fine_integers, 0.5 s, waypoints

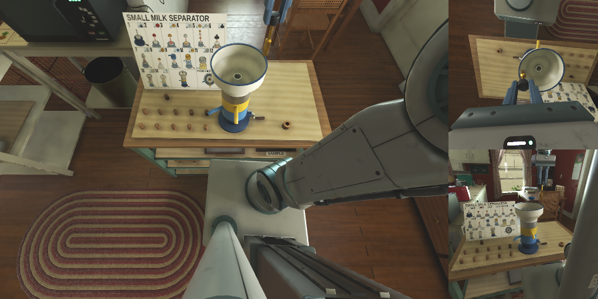R 389 63 456, 0 -1 -100, -21 98 -1, 22. Base. Head 3 69. Camera -21 153 678, 36 2 -93, 5 -100 0
38890,6326,45566,3288,-31227,127,2245,0,0,0,529,12012

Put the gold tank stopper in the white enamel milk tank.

39564,13143,40715,3297,-31227,69,1689,0,2,0,527,12010
